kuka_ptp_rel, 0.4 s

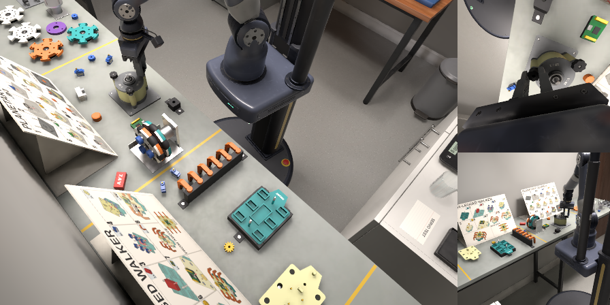R joints 22 22 109 0 49 -157, 381 -129 964, 0 0 -100, 71 71 0, 22. Torso joints 528. Base. Camera 627 627 1669, -35 -41 -84, -81 58 6

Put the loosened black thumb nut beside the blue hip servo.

PTP_REL {A1 0.41, A2 -2.19, A3 -1.50, A4 -0.04, A5 3.68, A6 0.56}
GRIP(0.0)
